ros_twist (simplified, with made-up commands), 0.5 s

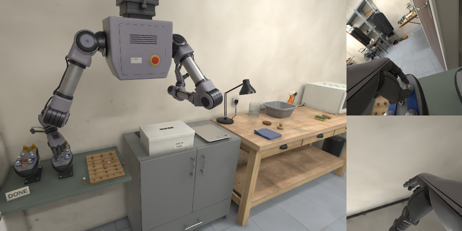R 236 -423 664, 2 -73 68, 82 40 41, 96, tips 15 -12 123, 26 105 124, 5 106 125, -16 106 122, -40 102 103. L 189 435 189, 0 0 -100, 94 35 0, 3, tips 14 -33 124, 21 -58 126, 5 -45 63, -12 -43 56, -28 -40 51. Base. Camera -971 302 813, 83 -43 -34, -45 -89 3

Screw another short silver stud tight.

right_twist: {linear: {x: 0.000, y: 0.000, z: 0.000}, angular: {x: 0.00, y: 0.00, z: 0.00}}
right_gripper: {position: 0.096}
right_thumb: {thumb_x: 0.000, thumb_y: 0.000, thumb_z: 0.000}
right_index: {index_x: 0.000, index_y: 0.000, index_z: 0.000}
right_middle: {middle_x: 0.000, middle_y: 0.000, middle_z: 0.000}
right_ring: {ring_x: 0.000, ring_y: 0.000, ring_z: 0.000}
right_little: {little_x: 0.000, little_y: 0.000, little_z: 0.000}
left_twist: {linear: {x: 0.002, y: 0.000, z: -0.002}, angular: {x: 0.00, y: 0.00, z: 0.62}}
left_gripper: {position: 0.005}
left_thumb: {thumb_x: -0.003, thumb_y: 0.028, thumb_z: 0.008}
left_index: {index_x: 0.002, index_y: -0.030, index_z: 0.011}
left_middle: {middle_x: 0.000, middle_y: 0.000, middle_z: 0.000}
left_ring: {ring_x: 0.000, ring_y: 0.000, ring_z: 0.000}
left_little: {little_x: 0.000, little_y: 0.000, little_z: 0.000}
cmd_vel: {linear: {x: 0.000, y: 0.000}, angular: {z: 0.000}}
